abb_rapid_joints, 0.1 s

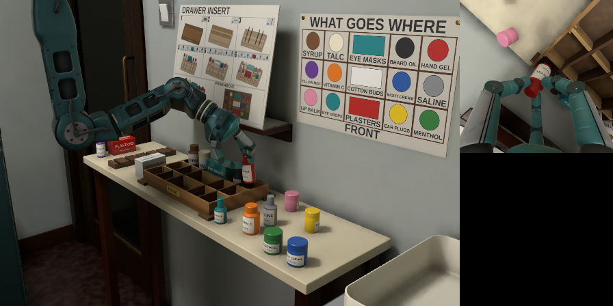R joints 1 -4 115 -42 -65 -101, 496 -75 936, 55 -3 -83, -32 91 -25, 23, tips 0 -21 152, 16 9 151, -18 10 152. Torso joints 760. Base. Camera -54 -1131 1335, 41 86 -31, 90 -44 -1
MoveAbsJ [0.8,-4.4,115.0,-41.6,-64.7,-100.6], vmax, fine, tool0;
g_MoveTo 23.5;
Set_thumb [0.0,-20.6,151.7];
Set_index [16.4,9.5,151.1];
Set_middle [-17.9,10.3,152.0];
Set_torso [759.9];
Set_base [0.0,0.0,0.0];

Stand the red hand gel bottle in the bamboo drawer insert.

MoveAbsJ [0.8,-3.5,113.1,-41.3,-64.8,-100.5], vmax, fine, tool0;
g_MoveTo 8.1;
Set_thumb [0.0,-14.1,148.8];
Set_index [13.0,7.2,149.7];
Set_middle [-9.8,3.3,148.0];
Set_base [-0.1,0.0,0.0];
